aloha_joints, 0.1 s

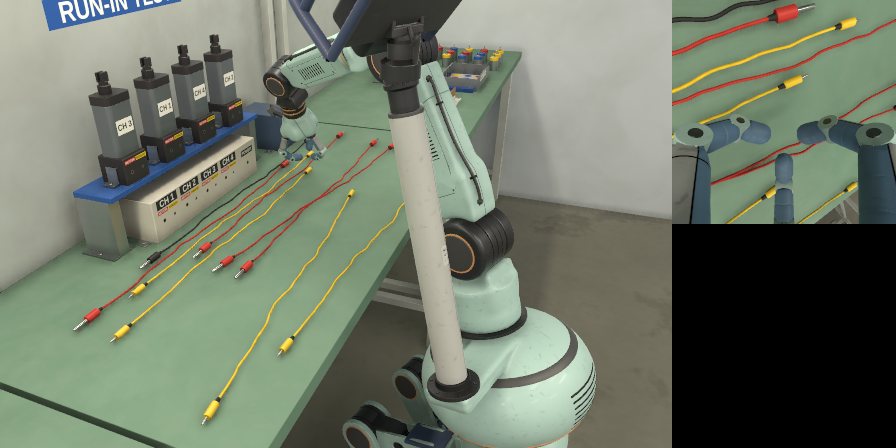R joints 4 8 90 -25 61 128, 526 -128 76, 12 -39 -91, -54 -80 27, 28, tips 0 -22 133, 19 11 133, -19 11 133. Torso joints 30. Base. Camera -434 888 631, 57 -67 -48, -77 -64 -3
[0.069, 0.147, 1.568, -0.430, 1.065, 2.240, 0.20, 0.000, -0.022, 0.133, 0.019, 0.011, 0.133, -0.019, 0.011, 0.133, 0.030, 0.000, 0.000, 0.000]

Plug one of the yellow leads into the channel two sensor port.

[0.080, 0.208, 1.522, -0.450, 1.043, 2.417, 0.20, 0.000, -0.022, 0.133, 0.019, 0.011, 0.133, -0.019, 0.011, 0.133, 0.030, 0.000, 0.000, 0.000]
